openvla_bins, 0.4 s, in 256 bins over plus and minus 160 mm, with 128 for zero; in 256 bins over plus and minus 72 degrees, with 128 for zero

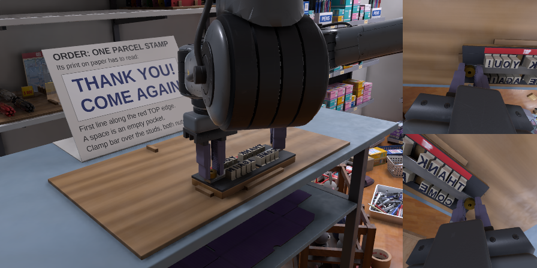R 180 17 878, 3 94 35, 1 -35 94, 22. L 20 71 745, 3 94 34, 83 -21 51, 22. Base. Camera 1177, -3 -94 -34

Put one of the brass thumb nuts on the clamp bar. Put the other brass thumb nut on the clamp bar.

128 128 128 130 214 160 1 128 128 128 131 215 159 1 128 128 128
